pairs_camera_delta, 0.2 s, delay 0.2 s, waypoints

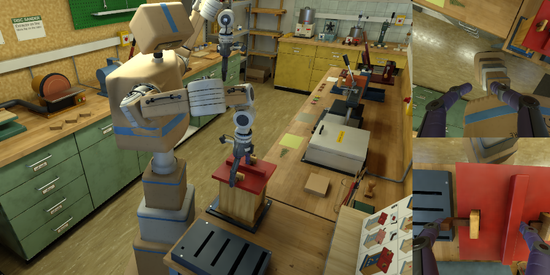R 125 131 1024, 0 86 52, 51 -44 74, 120, tips 0 -68 145, 0 68 146. L 81 -271 1226, 0 86 50, -14 50 -86, 30, tips 0 23 146, 0 -23 146. Base. Camera 813, 1 -86 -51

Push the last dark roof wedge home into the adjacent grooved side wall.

R: position x=+2 y=-3 z=+1 rotation rx=+0.1 ry=-0.1 rz=-0.3 grip=-74 thumb thumb_x=+0 thumb_y=+36 thumb_z=+4 index index_x=+0 index_y=-57 index_z=-1 | L: position x=+0 y=+0 z=+0 rotation rx=+0.2 ry=-0.5 rz=+0.1 grip=+1 index index_x=+0 index_y=-1 index_z=+0 | base forward=+0 left=+0 turn_left=+0.0
